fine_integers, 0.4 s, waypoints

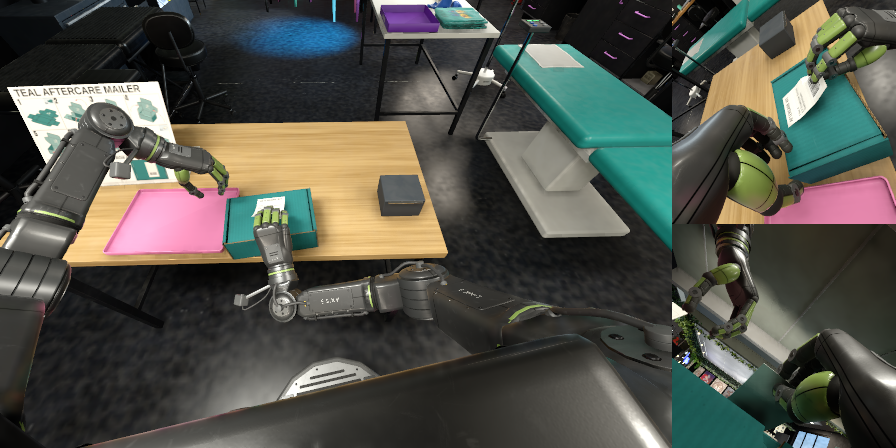R 507 80 927, 98 -2 -21, 21 12 97, 0, tips 17 47 121, 22 55 125, 2 54 124, -12 47 120, -28 52 108. L 582 211 962, 0 0 -100, -13 99 0, 33, tips 15 -23 124, 21 -71 125, 4 -71 125, -13 -72 122, -27 -74 109. Base. Head -11 54. Camera 96 -12 1430, 57 -12 -81, -20 -98 0
50696,8036,92733,12692,14109,10127,0,1666,4656,12116,2165,5511,12503,191,5356,12430,-1204,4701,11983,-2751,5239,10838,58199,21100,96241,-2031,31320,-32,3326,1496,-2276,12417,2114,-7060,12529,411,-7144,12520,-1271,-7187,12175,-2702,-7373,10913,0,0,0,-1971,9479

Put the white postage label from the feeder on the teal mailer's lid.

50726,7562,92760,12449,14436,10360,0,1466,7155,10616,1834,2830,11007,491,4156,11730,-1211,4652,12015,-2752,5225,10833,58534,13036,95828,-1377,31362,-381,3347,1507,-2245,12423,2114,-7070,12530,409,-7138,12523,-1273,-7181,12179,-2701,-7356,10913,-4,-7,-1,-1963,9479
